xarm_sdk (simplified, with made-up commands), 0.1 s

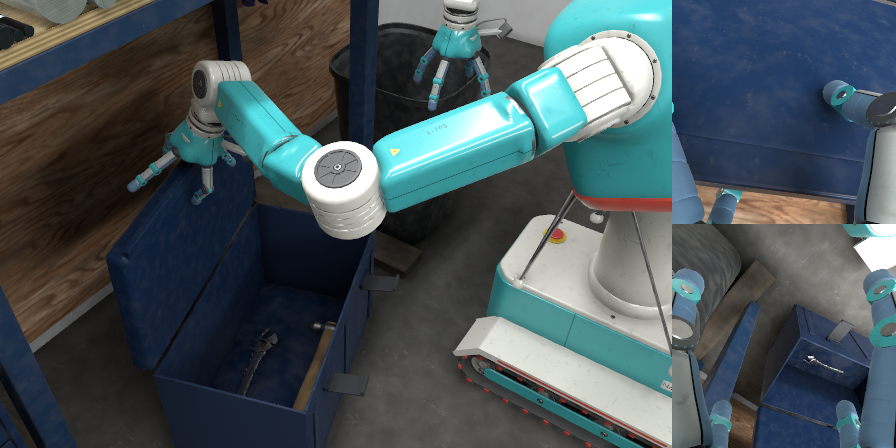R 418 14 536, 0 0 -100, 0 100 0, 126, tips 0 -73 123, 72 0 123, 0 72 123, -72 0 123. L 679 465 491, 41 15 -90, -89 27 -36, 77, tips 0 44 124, 96 0 108, 0 -46 123, -97 0 108. Camera -49 1055 1188, 43 -61 -66, -82 -57 0
right.set_servo_cartesian([418.0, 14.1, 536.1, -180.0, -0.1, 180.0])
right.set_gripper_position(850)
right.move_thumb(0.0, -72.5, 123.2)
right.move_index(72.4, 0.0, 123.3)
right.move_middle(0.0, 72.4, 123.3)
right.move_ring(-72.4, 0.0, 123.3)
left.set_servo_cartesian([679.3, 464.6, 490.7, -158.3, 14.1, -101.1])
left.set_gripper_position(517)
left.move_thumb(0.0, 43.7, 124.0)
left.move_index(96.3, 0.0, 108.3)
left.move_middle(0.0, -46.4, 122.7)
left.move_ring(-96.6, 0.0, 108.1)

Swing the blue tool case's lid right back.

right.set_servo_cartesian([418.0, 14.1, 536.2, -180.0, -0.1, 179.9])
left.set_servo_cartesian([700.4, 473.1, 485.8, -160.5, 12.6, -101.6])
left.set_gripper_position(521)
left.move_thumb(0.0, 44.5, 123.7)
left.move_index(97.2, 0.0, 107.5)
left.move_middle(0.0, -46.1, 122.7)
left.move_ring(-97.0, 0.0, 107.2)
